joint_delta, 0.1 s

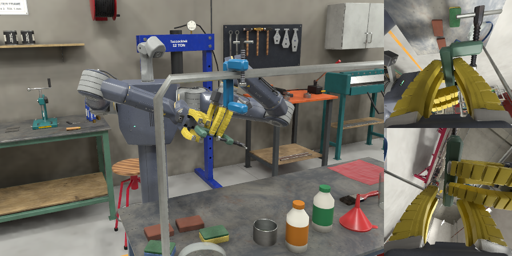R joints 110 -10 -105 108 53 -108 37, 572 267 405, 93 37 -7, -7 36 93, 44. L joints 84 56 -49 107 -124 130 121, 541 308 386, 15 -35 -93, 92 40 -1, 21. Camera 1663 285 704, -97 -4 -26, -4 100 -3

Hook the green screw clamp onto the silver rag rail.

R500500500501500499500460 L503500501501499500500484
